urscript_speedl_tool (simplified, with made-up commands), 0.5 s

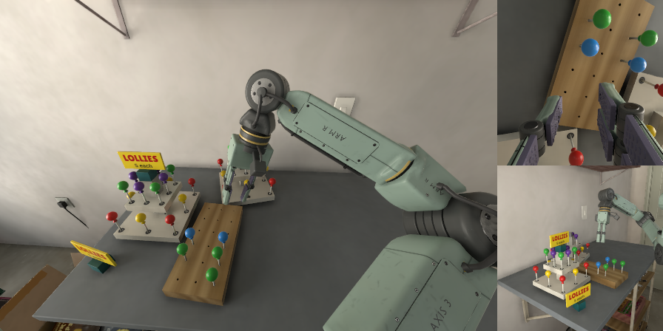R -32 287 312, -28 96 -5, -94 -28 -19, 34. Base. Camera 472, 0 54 84, 100 0 0

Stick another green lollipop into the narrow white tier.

speedl(in_tool([0.198, 0.066, 0.097, 0.00, 0.00, 0.00]), a=5)
rq_move(183)
set_base([0.000, 0.000, 0.000])
